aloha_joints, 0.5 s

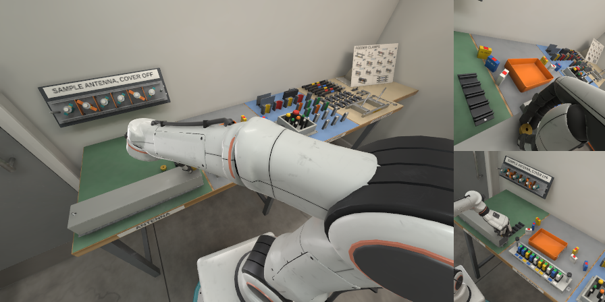R joints -36 -13 126 -64 80 78, 458 124 106, 3 1 -100, 67 -74 1, 17, tips 21 48 177, 34 85 178, 9 88 178, -14 60 80, -31 59 72. Torso joints 394. Base. Camera 17 132 611, 67 -23 -71, -32 -95 0
[-0.623, -0.229, 2.194, -1.112, 1.390, 1.361, 0.12, 0.021, 0.048, 0.177, 0.034, 0.085, 0.178, 0.009, 0.088, 0.178, -0.014, 0.060, 0.080, -0.031, 0.059, 0.072, 0.394, 0.000, 0.000, 0.000]

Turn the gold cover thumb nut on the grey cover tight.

[-0.551, 0.160, 1.777, -1.157, 2.130, 1.749, 0.01, 0.021, 0.061, 0.174, 0.033, 0.078, 0.177, 0.009, 0.085, 0.177, -0.014, 0.060, 0.079, -0.031, 0.059, 0.072, 0.394, 0.000, 0.000, 0.000]
